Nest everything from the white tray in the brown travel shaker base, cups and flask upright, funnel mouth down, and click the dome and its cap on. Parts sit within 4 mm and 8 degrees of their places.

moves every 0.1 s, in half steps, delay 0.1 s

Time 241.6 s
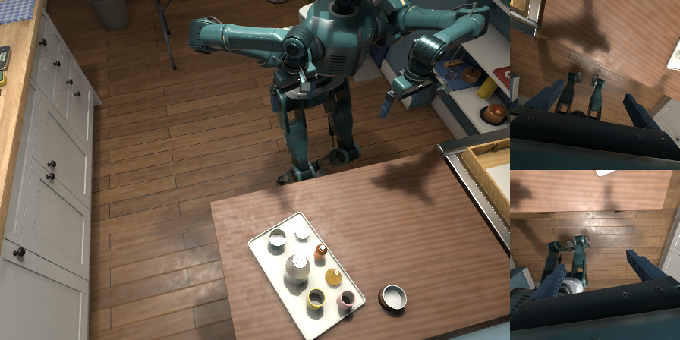C559 R525686422500600501410500456110e460650455 L607691419499600500410499456110e660654470

hold
B501499498
B502498491
B504496482
B507494473
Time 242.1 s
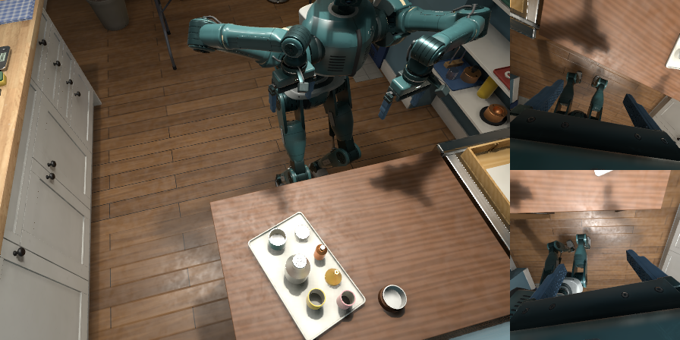C559 R523686422500600501409500458110e459650456 L605691417499600500409499458110e659654468

B510492464
B511491456
B512489449
B514488443
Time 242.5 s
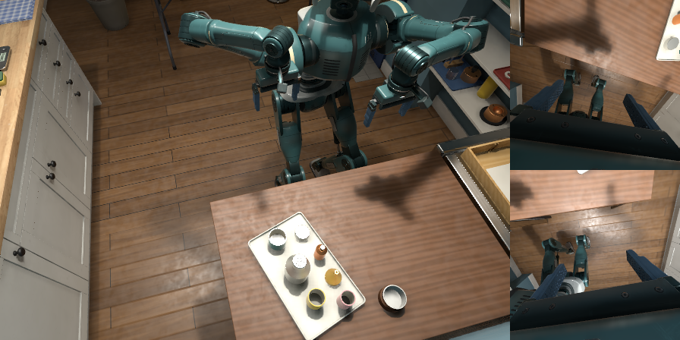C559 R511686422500600501405500469110e452650463 L592691408499600500405499469110e652654454

B516486437
B517484432
B518483427
B519483424
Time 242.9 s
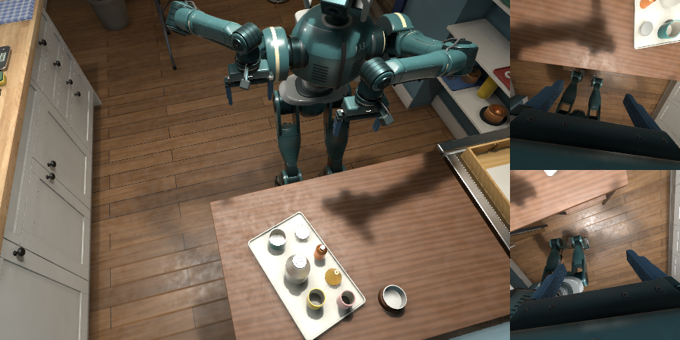C559 R490686427500600501401501488110e441650477 L567691396499600501401499488110e636654430

B519483421
B519482420
B520482420
B520482421
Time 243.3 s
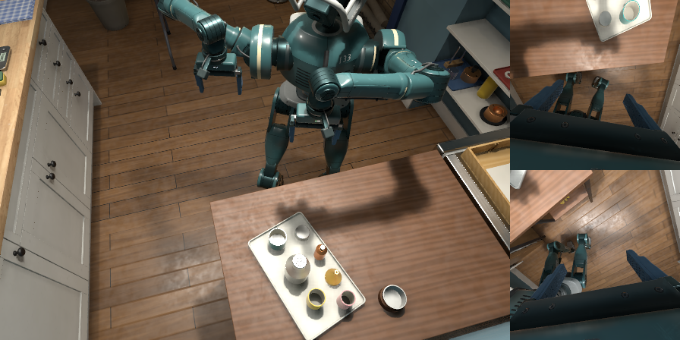C559 R467686437501600501401501513110e432650498 L534691390499600501401499513110e610654406

B519482423
B518483425
B517484429
B516485434
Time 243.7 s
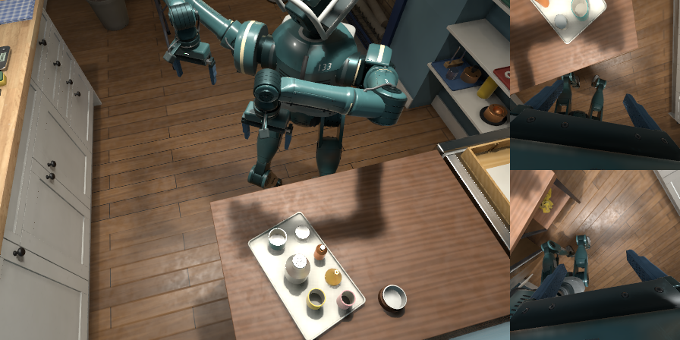C559 R448686453501600500407501536110e428650520 L501691391500600501407499536110e578654388

B515486439
B514488445
B512490452
B510492460
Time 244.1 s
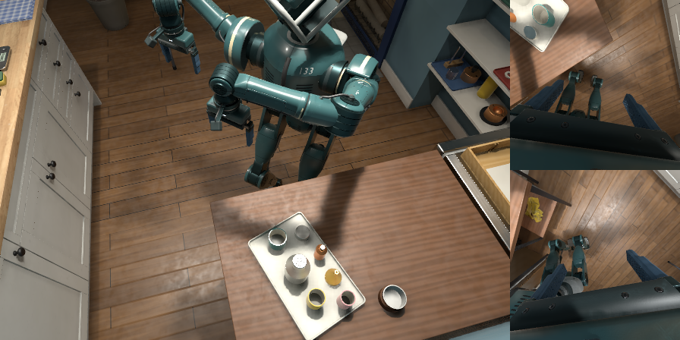C559 R436686467501600500415501552110e428650538 L477691397500600501415499552110e551654380

B508493468
B506495477
B503497486
hold
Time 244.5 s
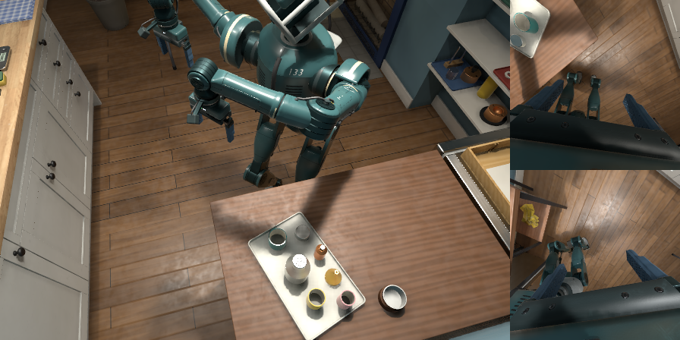C559 R431686475501600500419501559110e430650547 L466691401500600501420499559110e536654378

hold
hold
hold
hold
hold
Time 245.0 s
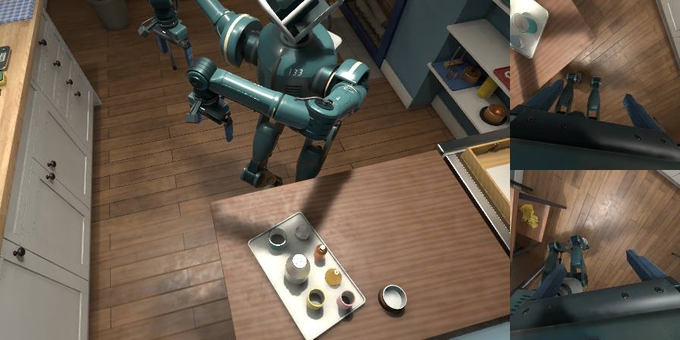C559 R431686476501600500420501560110e431650548 L466691401500600501420499560110e535654378

L520504480498494502500
L543508456496488502500
L563512436494484501500
L574514427492482501500
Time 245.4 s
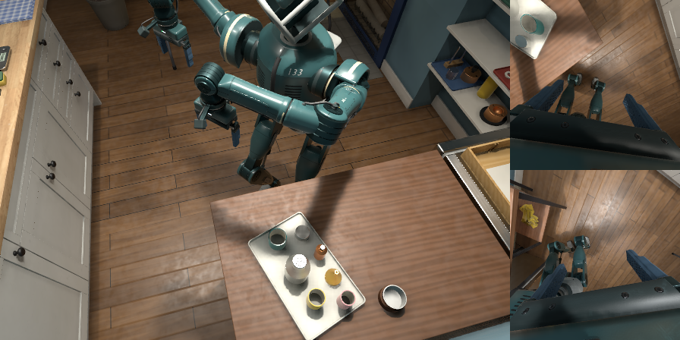C559 R431686476501600500420501560110e431650548 L472693395499600499416500555110e540654374

L578514421492480503500
L578514421492478503500e591510471
L578516423492478501500e589510479
L576514423492480501500e586518482
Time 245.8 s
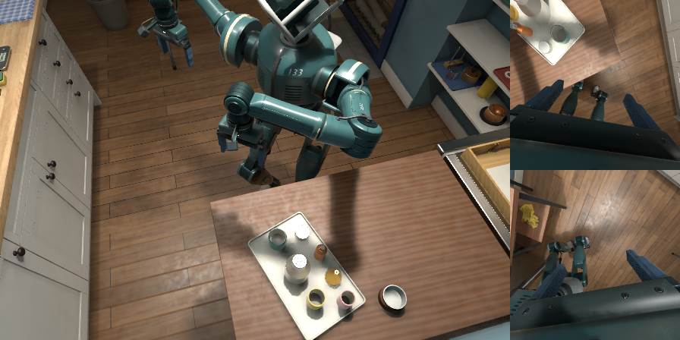C559 R431686476501600500420501560110e431650548 L489696378497600492409501540110e560657366

L576514421492480501500e584520488
L578514421492480501500e583520494
L578514421490480503500e581522498
L576514421490478503500e576524501
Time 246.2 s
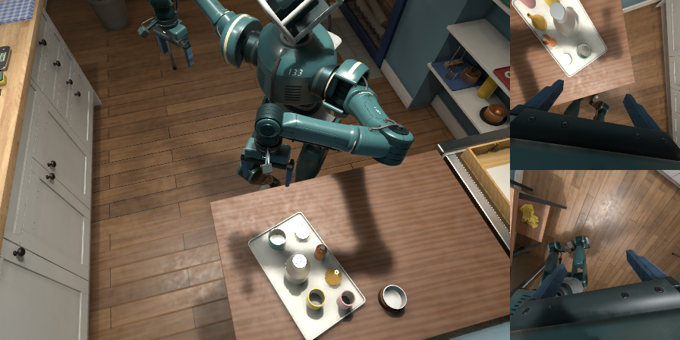C559 R431686476501600500420501560110e431650548 L507699360497599485403501526110e579661364

L576516421492478501500e572526505
L574514425492480501500e565526508
L560510440492484501500e551522509
L542508458494488501500e533514507
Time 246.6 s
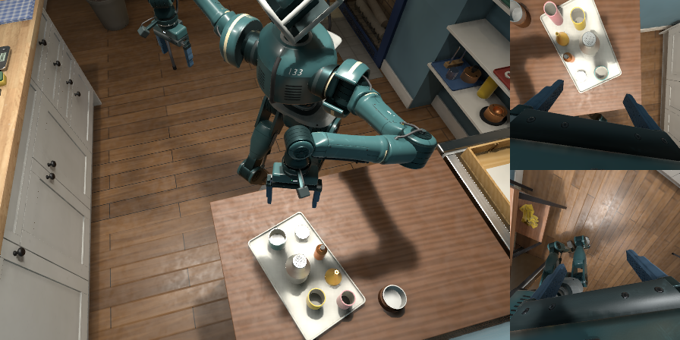C559 R431686476501600500420501560110e430650548 L523703344498598478401500510110e595667365

L522504478
hold
hold
hold
L490524499502504500463
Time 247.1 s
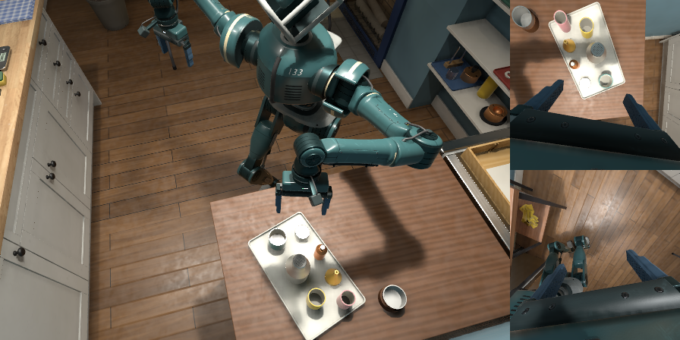C559 R431686476501600500420501560110e431650548 L527703340498597476400500506110e600669366

L480552498502508500500
L472578499504512498500
L468592499504516498500
L466600499504514500500
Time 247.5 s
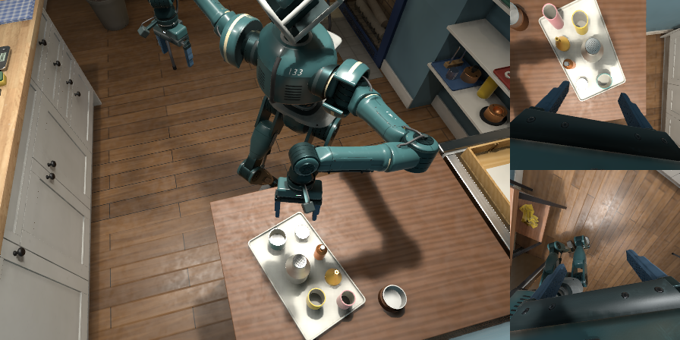C559 R431686476501600500420500560110e431650548 L524714339497598478401500512086e598672364

L466598499502512500500
L468596499502514500500e477524490
L472594499504516500500
L482576500504512500500
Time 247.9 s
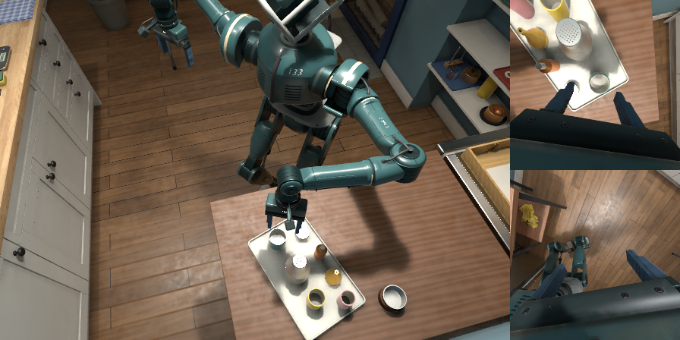C559 R431686476501600500420500560110e431650548 L516736339496598481403500522073e592679361

L490554501502508500500
L496526500
L498508500
hold
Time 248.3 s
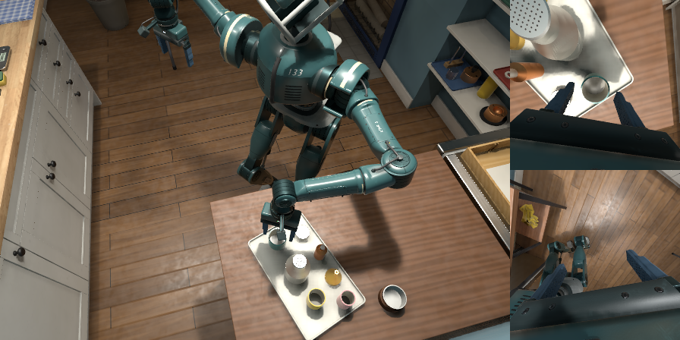C559 R431686476501600500420501560110e431650548 L513748339495598483404500529073e589683360

hold
L500514500
L498528502
L498534502
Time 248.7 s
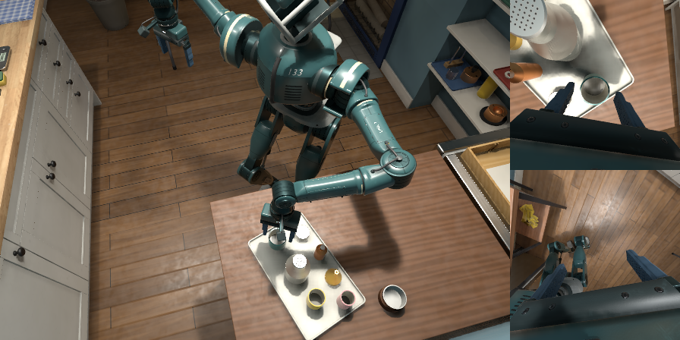C559 R431686476501600500420501560110e431650548 L513750339495598483404500529073e589684360

L500528500500500500460
L502518500500500500460
L500508500500500500460
L500502500500500500460
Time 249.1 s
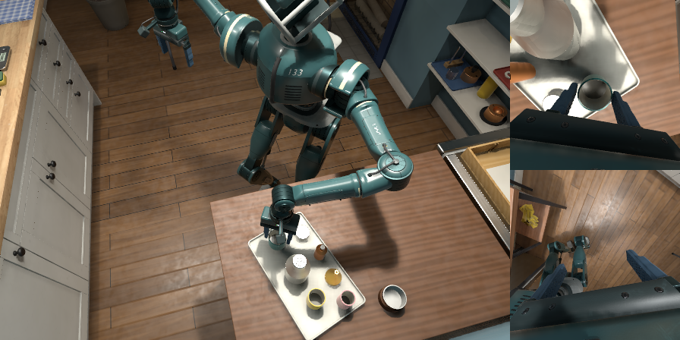C559 R431686476501600500420500560110e431650548 L513756339495598483404500529058e588686360

L500500500500500500490
L500500500500500500490
L500500500500500500490
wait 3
L500476500500498500500
L508450501500496500500
L537438512500490500500
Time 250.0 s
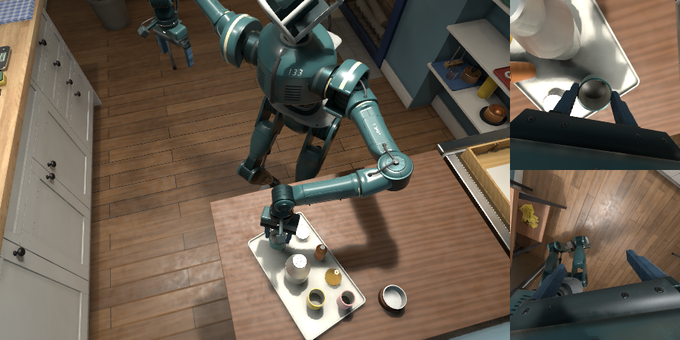C559 R431686476501600500420500560110e431650548 L513754339495598483404500528057e588686360

L566446521500484500500
L586462527500484500500
L596478530500486500500
L600488530502486500500
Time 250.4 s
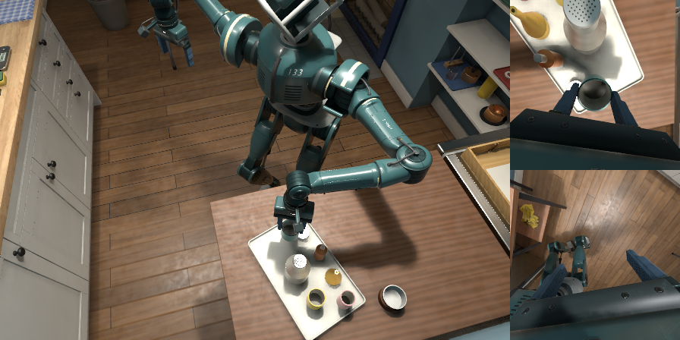C559 R431686476501600500420501560110e431650548 L526742343496598482402500519057e602683364

L602492526502486498500
L601494512500484498500
L603494496500482500500
L597492473500482500500
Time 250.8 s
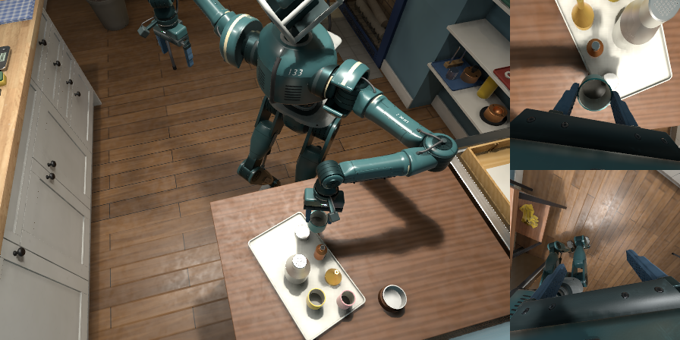C559 R431686476501600500420501560110e431650548 L548740348498598482400500508057e622686376

L593492455500482498500
L582492440500484498500
L573492429500484498500
L568492420500486498500
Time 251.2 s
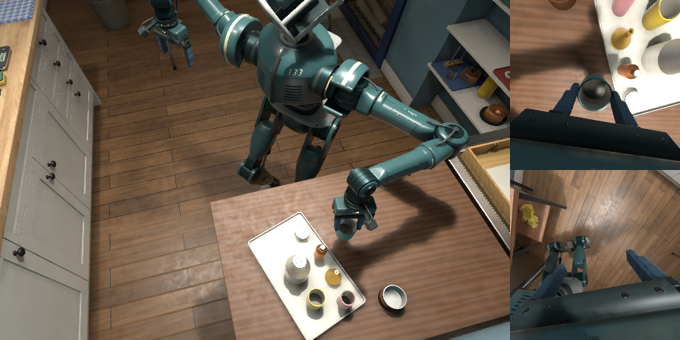C559 R431686476501600500420501560110e431650548 L568738339500598482400499495057e633689386

L561492416500486500500
L553492413498486500500
L551494409498488500500
L549496408498490498500
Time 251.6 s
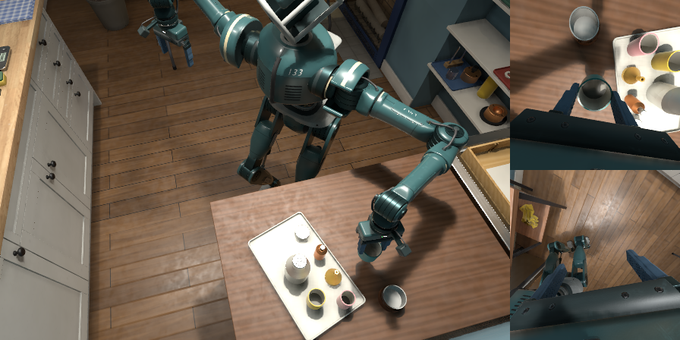C559 R431686476501600500420501560110e431650548 L583736321502599483401500483057e632689385

Re500500502 L549498408498488498500e465484466
L549508410498486500500
L544516418498486500500
L530532445498490498500
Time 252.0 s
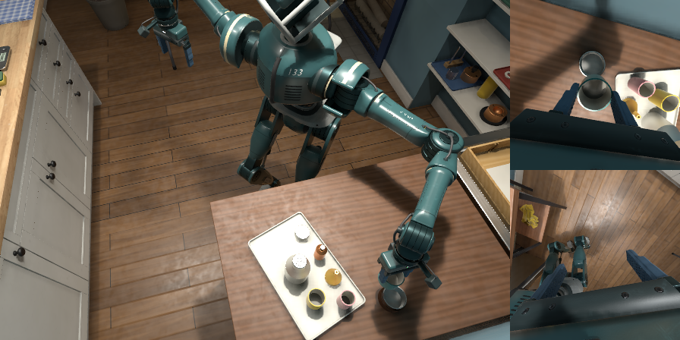C559 R431686476501600500420501560110e431650548 L594737301504599483403499474057e624686378

L513536471
L505524488
hold
hold
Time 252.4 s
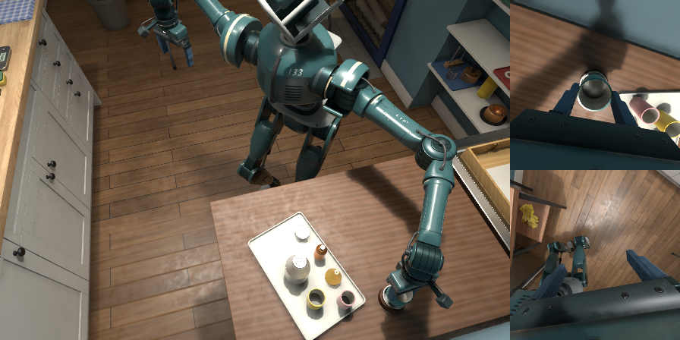C559 R431686476501600500420501560110e431650548 L599743293506598483405500470057e619686374

hold
L498508502
L498516504
L500520504
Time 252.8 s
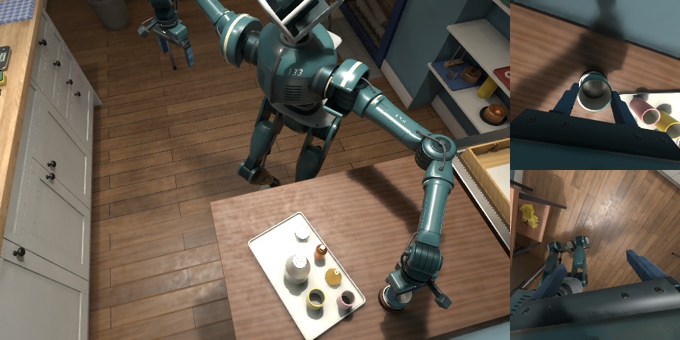C559 R431686476501600500420501560110e431650548 L598744294506598483405500470057e619687374

L500524502
L500538500
L500548500
L500538500
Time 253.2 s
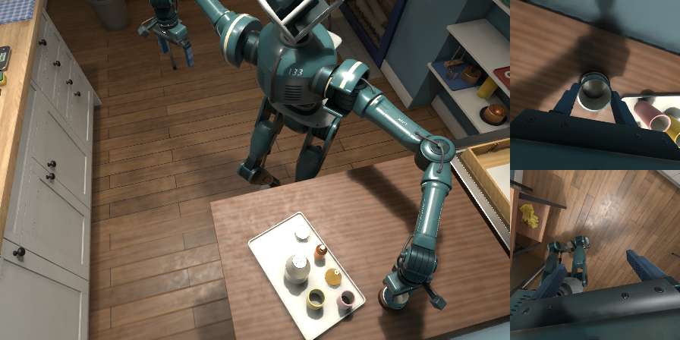C559 R431686476501600500420500560110e431650548 L598751294506598483405500470057e620688374

L500522500
hold
L500502502
hold
hold
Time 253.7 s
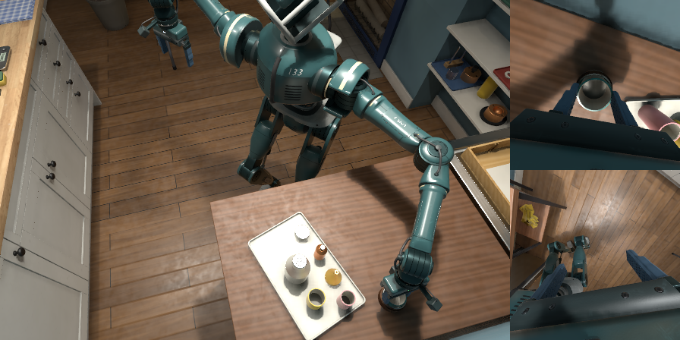C559 R431686476501600500420500560110e431650548 L598756294506598482405500470057e619689373

L500502500502500500513
hold
L500502502500500500500
hold
hold
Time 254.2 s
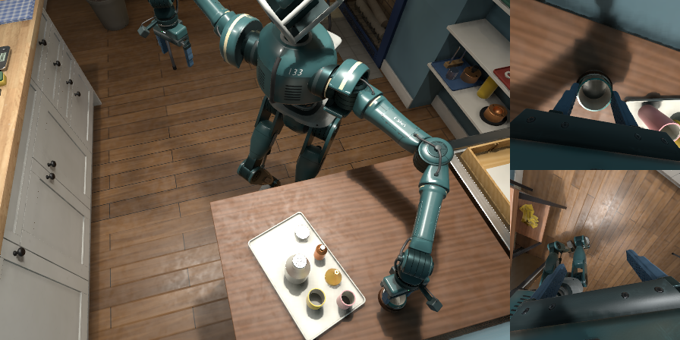C559 R431686476501600500420501560110e431650548 L598756294505598483405500470057e619689373

hold
hold
hold
L496474498500502500500
L488450499500506500500
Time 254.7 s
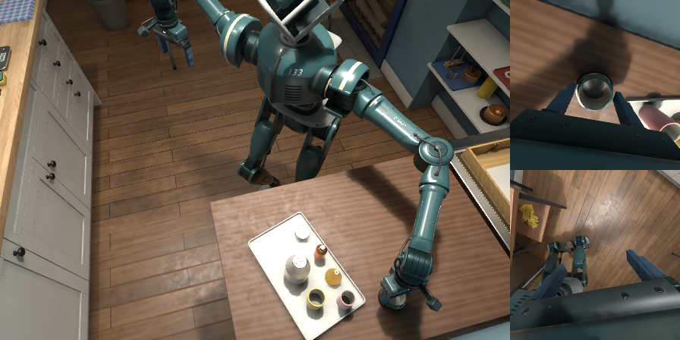C559 R431686476501600500420501560110e431650548 L598756294505598483405500470070e619689373

L460444500500510500500
L428450497500514500495
L404464497500516500500e462480476
L400480498500512500500
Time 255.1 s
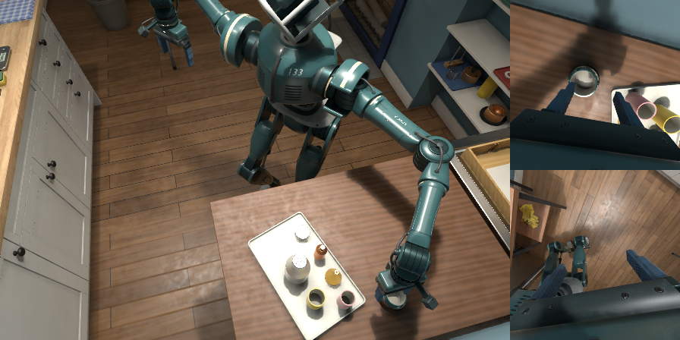C559 R431686476501600500420500560110e431650548 L589745294504598482403500477067e617687372

L398486498500512500500
L396492498500514500500
L396494498500512500500
L398494498500510500500
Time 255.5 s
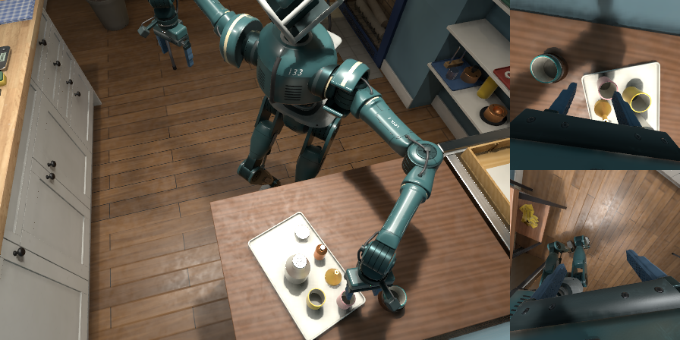C559 R431686476501600500420500560110e431650548 L567741293502598482401500487065e606684366

L400502498500512500500
L404512499500514500500
L432524497500510500500
L464530498500506502500
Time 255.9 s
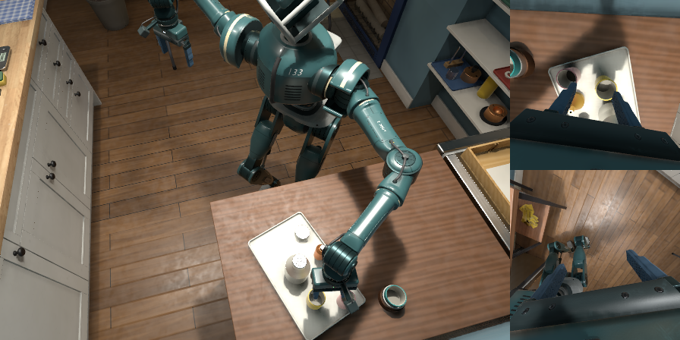C559 R431686476501600500420500560110e431650548 L545742292501598482400500496065e591684360

L488522501
hold
L500500500
hold
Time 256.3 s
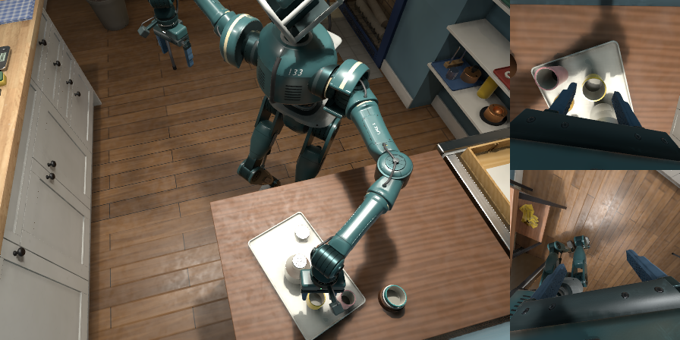C559 R431686476501600500420500560110e431650548 L540746292500598482400500499065e587685360

L500502500
L502514498
L502528498
L502530498
L502526500500502500460
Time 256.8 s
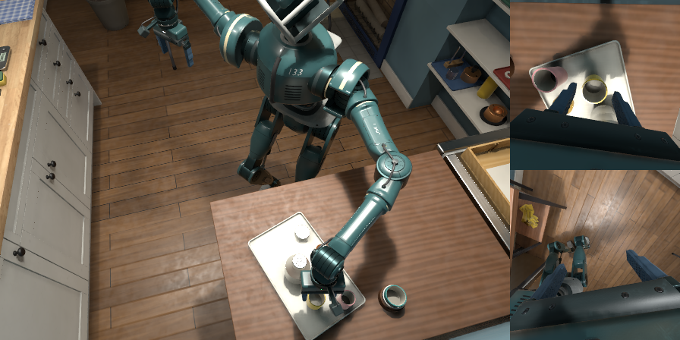C559 R431686476501600500420501560110e431650548 L540749292500598482400500499065e587687359

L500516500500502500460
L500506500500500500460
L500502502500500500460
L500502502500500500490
